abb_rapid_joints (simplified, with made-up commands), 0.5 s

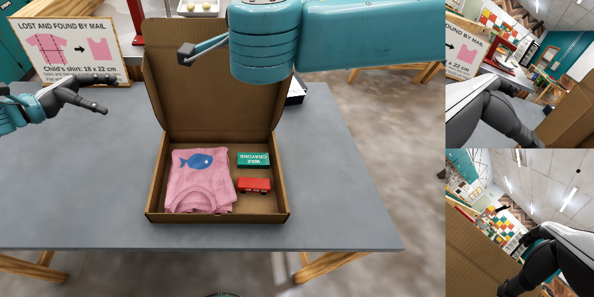R joints 108 20 -93 115 19 -95 94, 572 -29 390, 70 -2 -71, 71 -2 70, 89, tips 15 -4 124, 21 98 125, 4 102 125. L joints 85 68 -103 85 18 29 141, 573 281 221, 11 -96 -26, -99 -12 0, 96, tips 15 12 123, 21 -106 124, 4 -106 125. Torso joints 312. Base. Head 0 52. Camera 142 0 561, 62 0 -79, 0 -100 0
T_ROB_R: MoveAbsJ [108.4,20.3,-92.9,114.7,18.9,-94.6,94.2], v10, fine, tool0;
T_ROB_R: g_MoveTo 88.6;
T_ROB_R: Set_thumb [15.1,-3.5,123.9];
T_ROB_R: Set_index [20.8,97.9,125.1];
T_ROB_R: Set_middle [4.4,102.2,125.1];
T_ROB_L: MoveAbsJ [84.9,67.9,-103.2,84.8,18.2,28.8,141.2], v10, fine, tool0;
T_ROB_L: g_MoveTo 96.0;
T_ROB_L: Set_thumb [15.5,11.8,123.2];
T_ROB_L: Set_index [21.1,-106.0,124.0];
T_ROB_L: Set_middle [4.1,-106.2,125.4];
Set_torso [312.2];
Set_base [0.0,0.0,0.0];
Set_head [0.1,52.0];

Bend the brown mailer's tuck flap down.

T_ROB_R: MoveAbsJ [106.7,19.4,-92.6,110.6,20.2,-91.3,92.9], v50, fine, tool0;
T_ROB_R: g_MoveTo 67.1;
T_ROB_R: Set_thumb [15.2,9.4,124.0];
T_ROB_R: Set_index [20.7,87.0,125.2];
T_ROB_R: Set_middle [4.4,92.7,125.0];
T_ROB_L: Set_thumb [15.0,11.1,123.9];
T_ROB_L: Set_index [21.1,-106.7,124.4];
T_ROB_L: Set_middle [4.2,-106.0,125.3];
Set_base [-0.1,0.0,0.0];
